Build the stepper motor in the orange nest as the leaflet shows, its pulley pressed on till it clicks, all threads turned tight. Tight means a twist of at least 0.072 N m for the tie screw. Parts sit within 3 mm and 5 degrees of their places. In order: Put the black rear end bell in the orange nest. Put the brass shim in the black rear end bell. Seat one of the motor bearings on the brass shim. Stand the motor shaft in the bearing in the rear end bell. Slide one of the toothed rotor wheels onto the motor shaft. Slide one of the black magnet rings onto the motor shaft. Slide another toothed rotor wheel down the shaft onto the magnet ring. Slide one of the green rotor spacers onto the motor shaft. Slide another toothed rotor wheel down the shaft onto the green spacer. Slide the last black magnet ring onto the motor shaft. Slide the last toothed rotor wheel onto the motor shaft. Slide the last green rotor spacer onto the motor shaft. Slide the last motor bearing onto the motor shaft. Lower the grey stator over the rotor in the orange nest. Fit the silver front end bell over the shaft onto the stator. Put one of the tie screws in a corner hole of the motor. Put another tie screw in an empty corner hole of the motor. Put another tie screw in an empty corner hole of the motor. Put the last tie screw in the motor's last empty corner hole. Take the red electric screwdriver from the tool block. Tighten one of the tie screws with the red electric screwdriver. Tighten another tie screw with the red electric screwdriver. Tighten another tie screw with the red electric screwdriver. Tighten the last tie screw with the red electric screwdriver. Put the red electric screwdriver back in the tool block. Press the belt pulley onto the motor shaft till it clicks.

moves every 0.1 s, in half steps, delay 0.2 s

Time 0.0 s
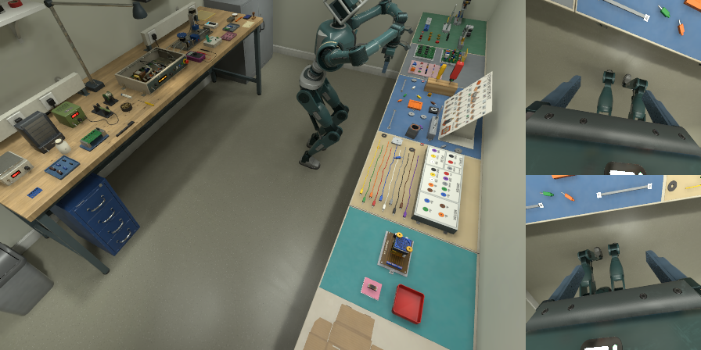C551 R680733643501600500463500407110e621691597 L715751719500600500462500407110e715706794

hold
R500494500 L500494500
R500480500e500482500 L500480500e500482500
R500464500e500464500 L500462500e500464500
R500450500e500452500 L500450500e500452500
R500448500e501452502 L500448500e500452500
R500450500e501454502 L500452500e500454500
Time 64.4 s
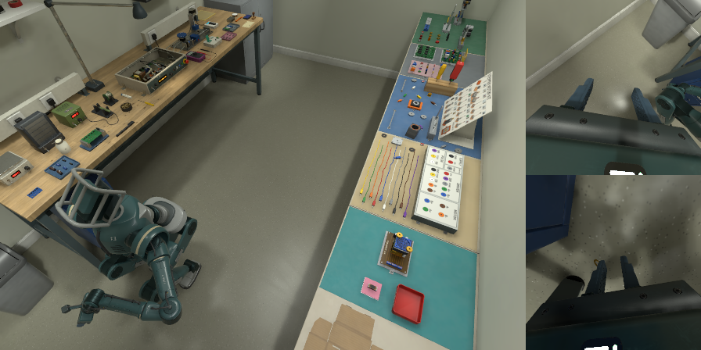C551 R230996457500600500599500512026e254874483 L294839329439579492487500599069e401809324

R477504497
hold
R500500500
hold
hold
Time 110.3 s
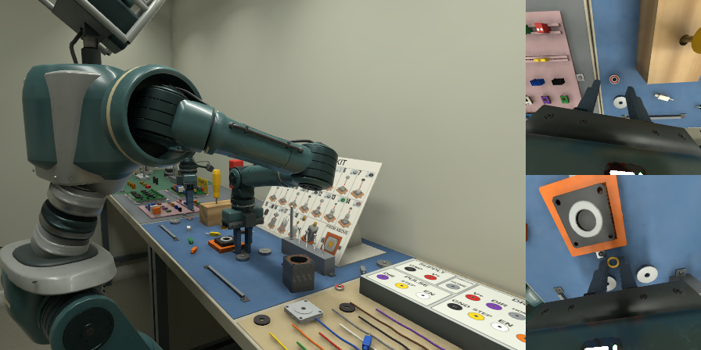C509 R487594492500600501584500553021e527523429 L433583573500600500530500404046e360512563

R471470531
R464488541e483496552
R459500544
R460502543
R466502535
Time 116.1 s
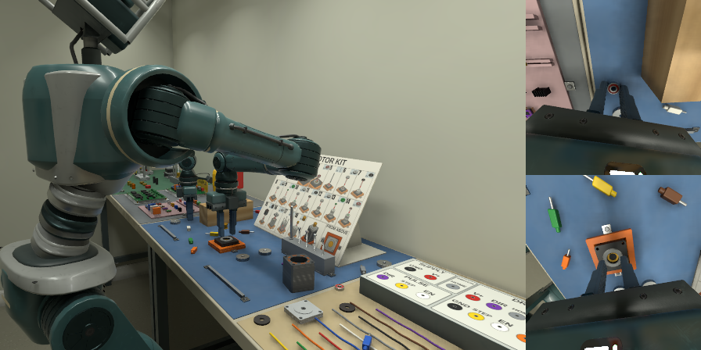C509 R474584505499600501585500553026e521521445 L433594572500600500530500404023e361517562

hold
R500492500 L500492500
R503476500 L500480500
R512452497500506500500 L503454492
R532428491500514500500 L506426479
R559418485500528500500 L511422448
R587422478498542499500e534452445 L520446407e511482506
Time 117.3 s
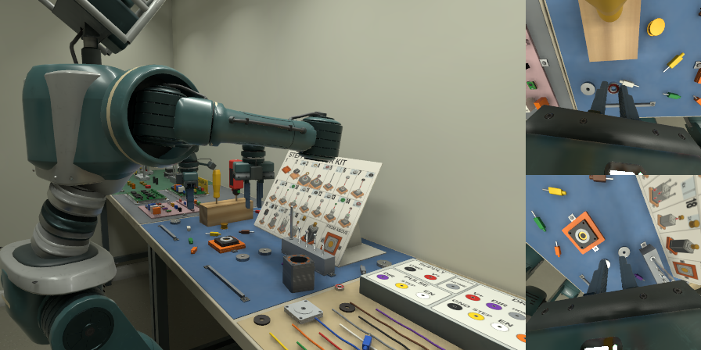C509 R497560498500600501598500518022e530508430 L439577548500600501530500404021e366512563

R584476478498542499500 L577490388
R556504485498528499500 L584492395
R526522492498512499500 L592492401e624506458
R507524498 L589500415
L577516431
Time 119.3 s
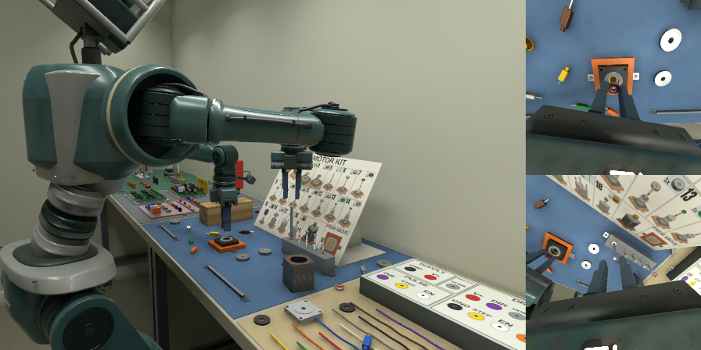C509 R521553492500600500598500478022e532505418 L473581503500600500530500404021e413521549

L500526500
L500520500
L500514500
hold
hold
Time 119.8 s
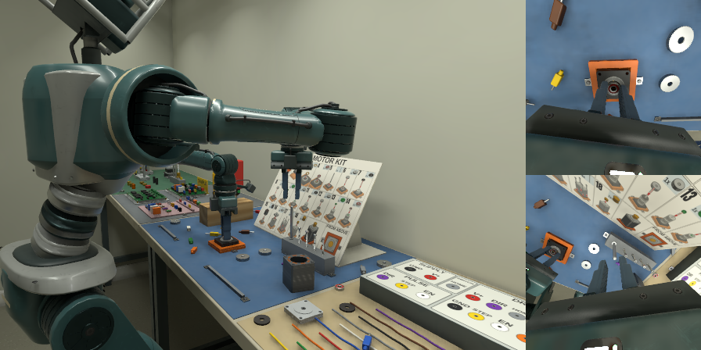C509 R521553492500600500598500478022e532505418 L473588503500600500530500405021e412525548

hold
hold
hold
L500500500
hold
hold
hold
L500500500500500500510
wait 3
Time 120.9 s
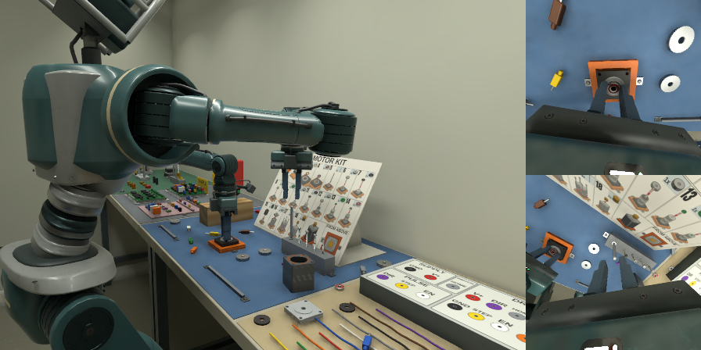C509 R521553492500600500598500478022e532505418 L473588503500600500530500405027e412525548

L500496500
L502488501
L502484501
hold
hold
hold
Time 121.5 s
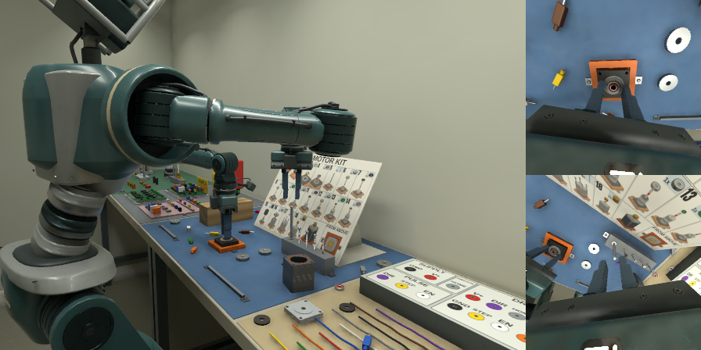C509 R521553492500600500598500478022e532505418 L473586503500600500530500404031e413524548

L500500500500500500477
hold
hold
hold
hold
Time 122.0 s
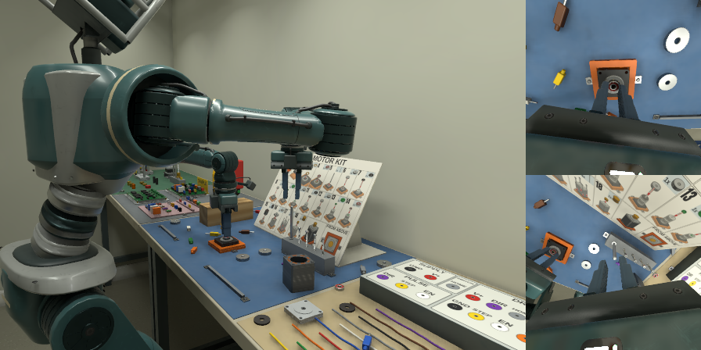C509 R521553492500600500598500478022e532505418 L473586503500600500530500405014e413524548

hold
R501506498 L500502500
R502520497 L500508500
R504538498 L500516500
R503552500 L500520500
R500552500 L503524500
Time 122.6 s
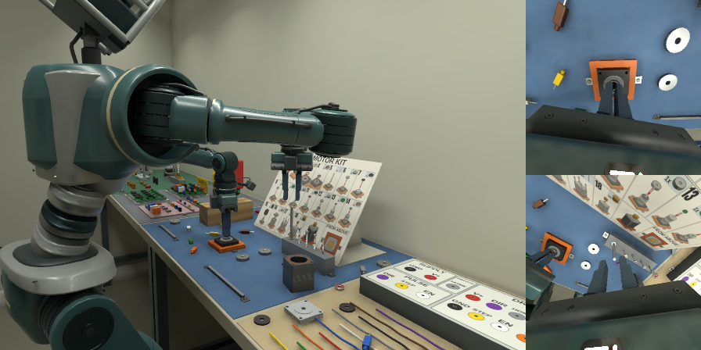C509 R521555492500600500598500478022e532506418 L473586503500600500530500405005e413524548

R500542500 L504530501
R502526501 L503530500
R502512501 L502528501
hold
R502502501
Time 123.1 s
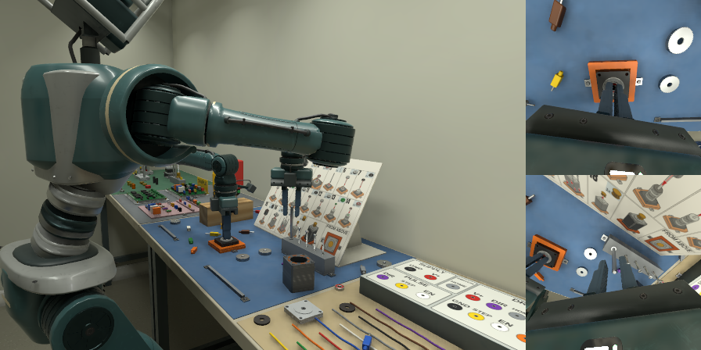C509 R521565492500600500598500478022e532510417 L474588503500600500530500404005e413525547

hold
hold
hold
R505502504
hold
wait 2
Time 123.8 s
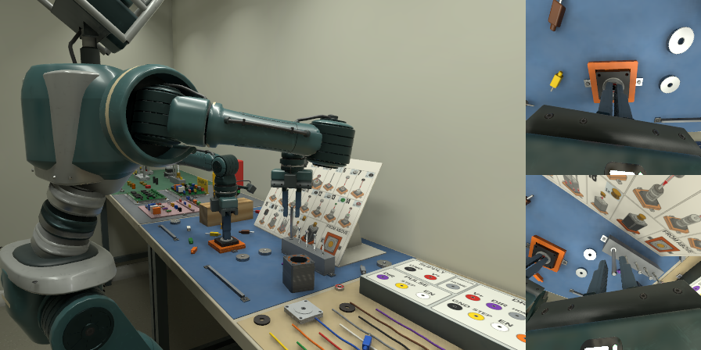C509 R521566492500600500598500478022e532511417 L474588503500600500530500404005e413525547

R502502501500500500478
hold
hold
hold
hold
hold
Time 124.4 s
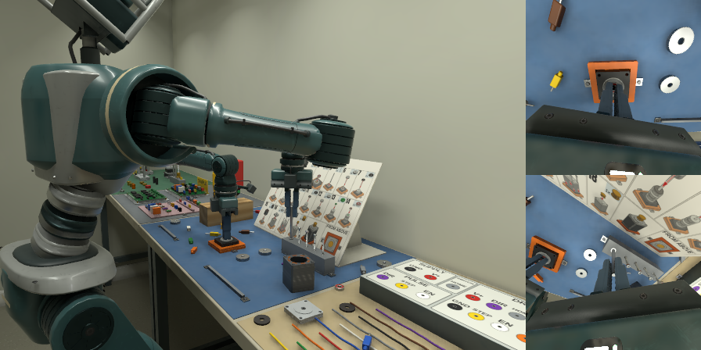C509 R521566492500600500598500478007e532511417 L474588503500600500530500404005e413525547

L502518501
L503504500
R503494500 L499480504
R503478500 L492440514
R487460500 L474418531
R454450501 L447438557e439460547
R418456503 L426466582e409470554
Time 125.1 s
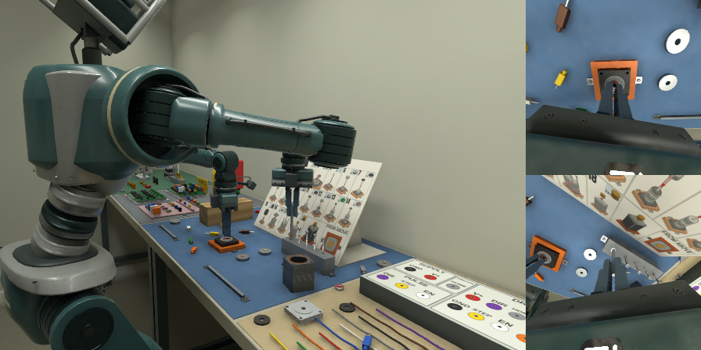C509 R522564492499600500598501478007e532510417 L473583505500600500530500405005e412523549

R393476502 L416480595e391476551
R393496502500502500500 L416484595e387480540
R417504500 L414486593e384478530
R450504500 L417488590
R477502500 L422486587
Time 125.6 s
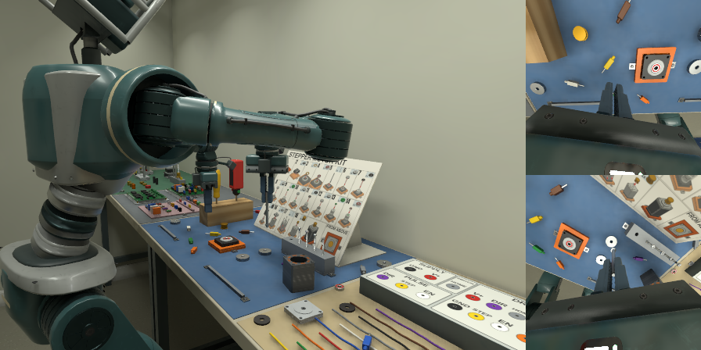C509 R501556492501600500598499478007e531508423 L455572525501600500530500404005e389515561

L433488575
R500500500 L451492555
L470496533
L488498513
L498500503502498501500
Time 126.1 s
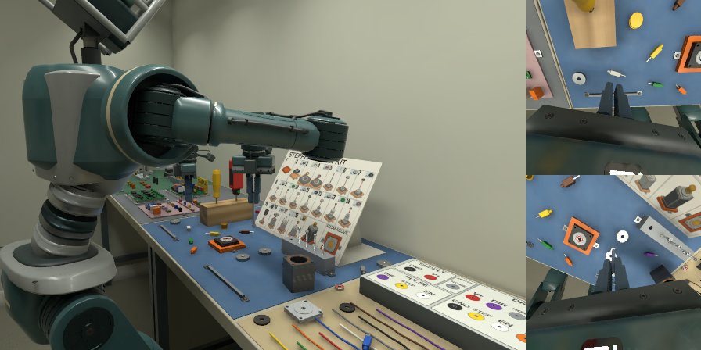C509 R495557492500600500597500477007e531509426 L437569545501600500530499404005e364511563

hold
hold
hold
hold
R498500499
hold
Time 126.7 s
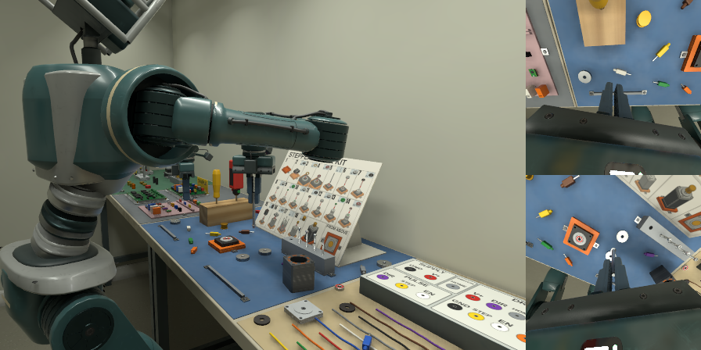C509 R495557492500600500597500477007e531509426 L436569546500600500530500405005e362510563

hold
hold
R487500508 L490506510500500500540
R468500519e492494534 L479512524500500500540
R439502537 L457522547500500500540
R418506549 L443530562500502500540
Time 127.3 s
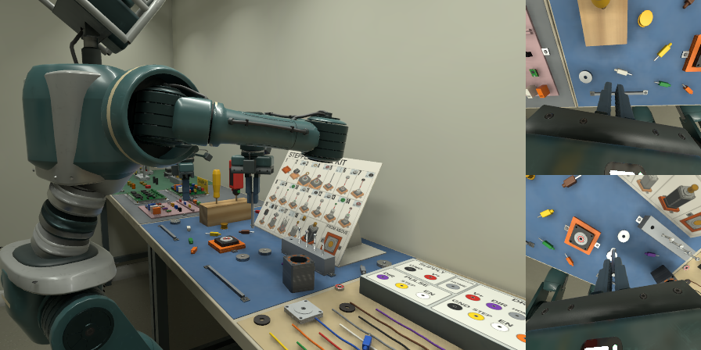C509 R493557493500600500597500477007e530509427 L435570548500600500530500405013e362510563

R415522549500498500500 L443542562500502500534
R431534541 L456550552e458500489
R463538522 L476544529
R487532508 L490532510
R498518499 L497518500
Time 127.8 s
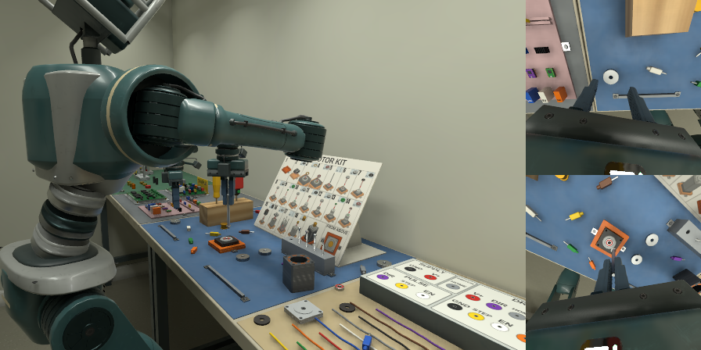C509 R475562504500600499598500478007e523511445 L423579561500600500529500404058e349511561

R500506500 L500506500
hold
hold
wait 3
R499508504 L501512498500500500488
R498518509 L501526498
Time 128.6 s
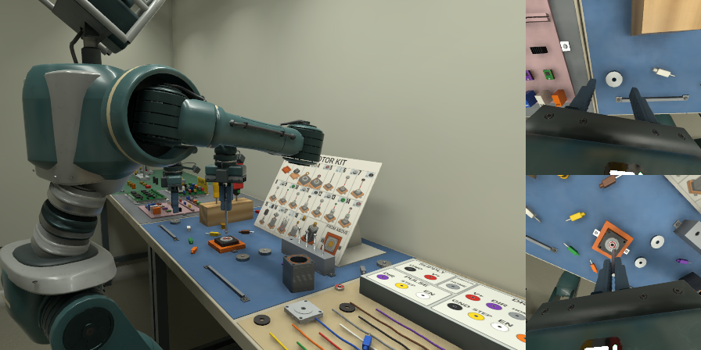C509 R474565504500600500598500478007e522513446 L422583562500600500529500404060e348512560

R498520506 L498542499
R499516502 L498548499
R500514500 L500542497
R500514500 L501526498
L500512500
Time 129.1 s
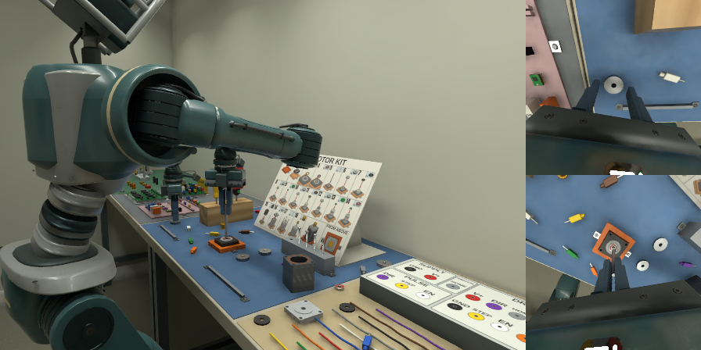C509 R474569505500600500598500478007e521515447 L422591561500600500529500404048e349514560

hold
R500500500
hold
R500500500500500500540 L500500500500500500483
R498500499500500500540
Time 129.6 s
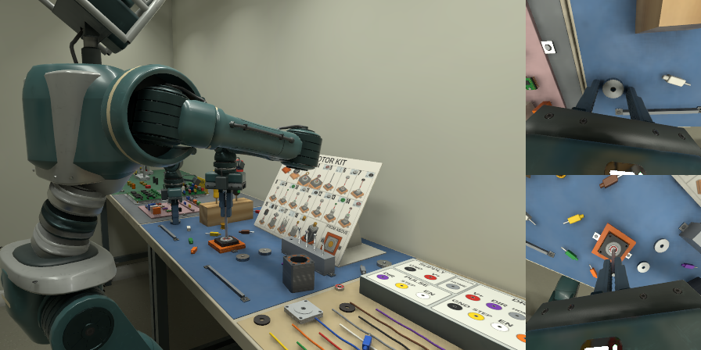C509 R474570505500600500598500478007e521516447 L422594561500600500529500404048e350516560

R500500500500500500540
R500500500500500500532
hold
hold
hold
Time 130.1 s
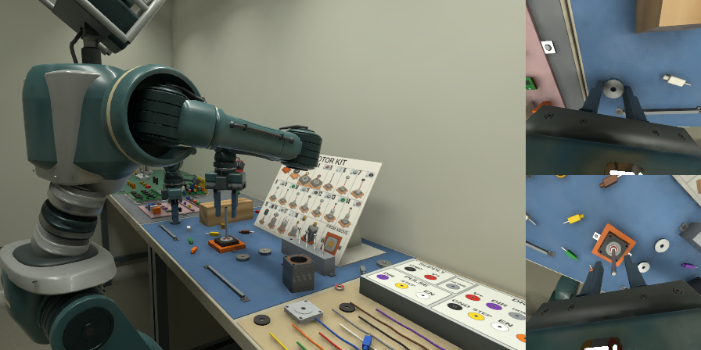C509 R474570505500600500598500478042e521516447 L422594561500600500529500404036e350516560

hold
R500498500 L500498500
R500484500 L500488500
R502464497 L500472500
R518442479 L504444495
R537434455 L512420487
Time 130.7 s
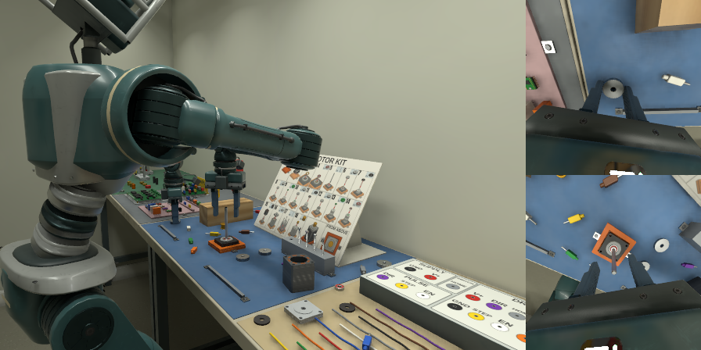C509 R474569505500600500598500478052e521516447 L422593561500600500529500404036e350516560

R558462426 L535414464e522474511
R573500407 L556424439e552480517
R581520396 L569434422
R582524394499500502500e523492360 L574442418
R581522396 L575448417
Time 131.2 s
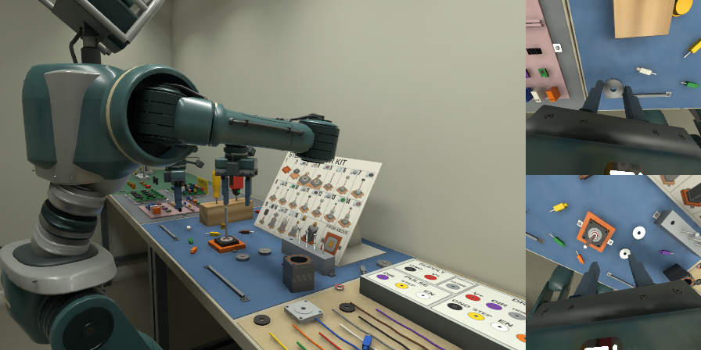C509 R485559492500600501598500478052e529510431 L428575554500600500529500404036e354510562

R581522396 L577448415
R582522394 L577448415
R582522394 L577448415
R581522396 L574448415498498499500e610480480
R581522396 L574446415e608472474
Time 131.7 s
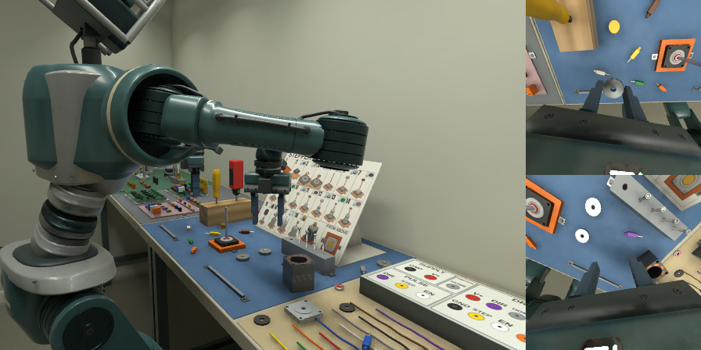C509 R506565464500600501598500478052e531508393 L447561533500600501529501404036e379509564

R582522394497500500500 L575446417e607470465
R582522394 L574452418e604474456
R581522396 L564474428e585482457
R579524399500500500500 L549500445
R568536413 L527520470
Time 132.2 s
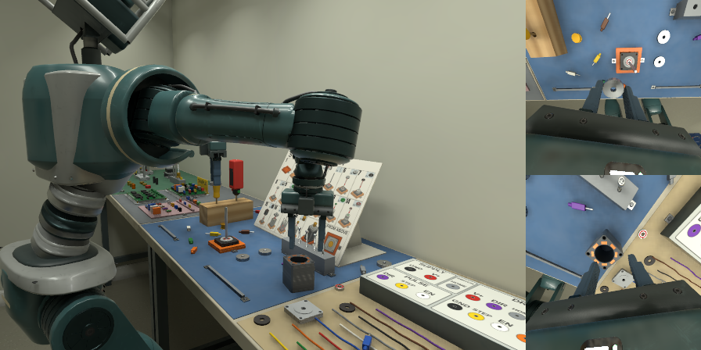C509 R525570440500600500598500478052e518501364 L465548513500600500530500405036e407503556

R555546431 L511524488
R529546462 L501518498
R511536486
R500520500
hold
